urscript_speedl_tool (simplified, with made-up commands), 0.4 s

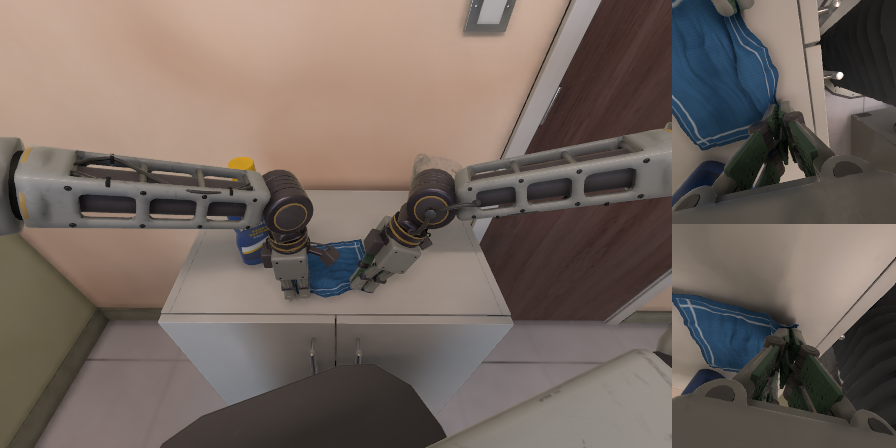R 58 504 353, -39 92 -2, 7 0 -100, 2. L -78 514 340, 0 100 0, 8 0 -100, 2. Camera 542, 0 70 72, 100 0 0

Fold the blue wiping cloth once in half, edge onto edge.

right: speedl(in_tool([0.059, 0.064, -0.073, 0.00, 0.00, 0.00]), a=5)
right: rq_move(245)
left: speedl(in_tool([0.082, 0.048, -0.044, 0.00, -0.01, 0.00]), a=5)
left: rq_move(247)
